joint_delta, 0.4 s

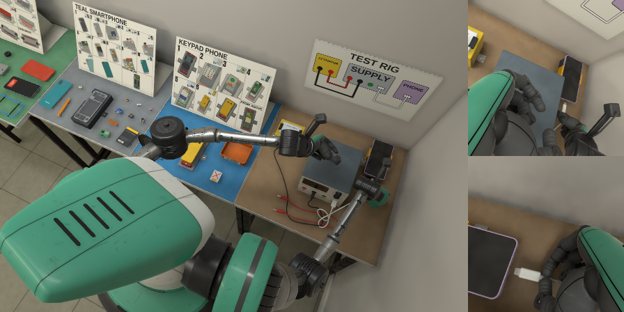R joints 19 23 11 75 4 -73 96, 536 -487 836, 48 26 -84, -10 -93 -35, 0, tips 17 37 106, 19 52 108, 6 45 66, -10 42 59, -22 40 53. L joints 79 -11 -84 67 50 -53 136, 484 -327 1073, -3 -88 -48, -81 -26 53, 12, tips 18 -28 106, 18 -67 108, 6 -43 74, -10 -40 66, -21 -39 60. Torso joints 343. Base. Camera -40 -230 1988, 40 20 -89, 38 -92 -4

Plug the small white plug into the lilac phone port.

R507496495494486503514500t501503499i501497499m500499501r500500500l500500500 L500500500500500500499500m500500500r500500500l501501499 B500500500
